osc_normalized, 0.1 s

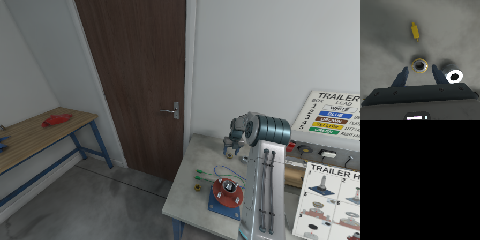R 643 -124 39, 0 0 -100, 2 -100 0, 62. Base. Camera 13 157 668, 85 7 -53, 8 -100 0

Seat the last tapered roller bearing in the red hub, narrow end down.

[0.004, 0.000, -0.033, 0.000, 0.000, 0.000, -0.13, 0.000, 0.000, 0.000]
